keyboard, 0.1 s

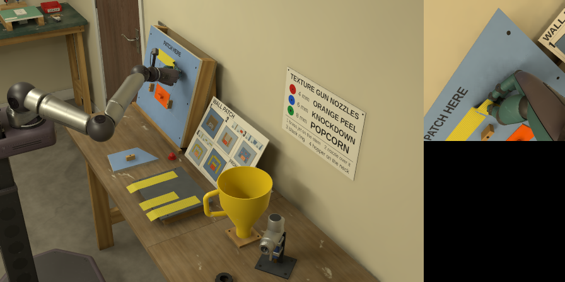R -166 989 2194, 5 19 98, 94 32 -11, 0, tips 15 40 124, 24 50 125, 7 53 124, -10 43 56, -22 42 51. Base. Camera 1334, 0 53 85, 100 -1 0

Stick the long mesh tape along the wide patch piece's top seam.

-
